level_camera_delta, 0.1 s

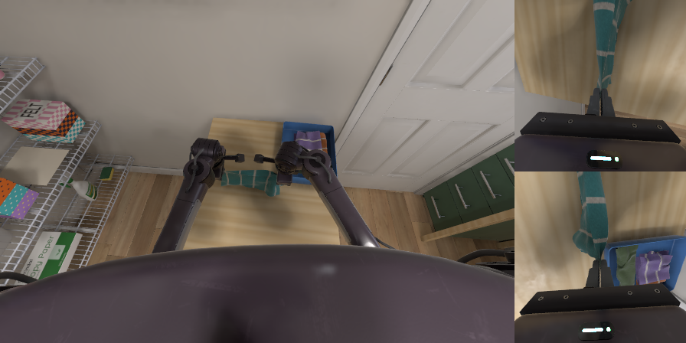R 93 679 363, 2 97 23, 9 -24 97, 3. L -136 680 383, 3 97 24, -10 24 -97, 3. Base. Camera 1589, 0 87 49, 100 0 0

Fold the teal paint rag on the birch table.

R509498507502500499497 L507498509502500500497 B500500500
